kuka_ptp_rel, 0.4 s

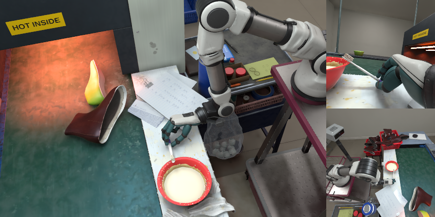R joints 13 58 11 134 -12 -85 18, 829 -58 29, 60 38 -71, 80 -30 52, 9, tips 15 35 124, 23 59 125, 6 59 125, -10 40 63. Camera 942 679 1128, -9 -63 -77, -98 21 -6

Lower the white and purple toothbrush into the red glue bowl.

PTP_REL {A1 -0.30, A2 -1.82, A3 0.08, A4 0.94, A5 0.79, A6 0.58, A7 -0.58}
GRIP(0.0)
SET_ring({ring_x 0.0, ring_y 0.0, ring_z -1.4})
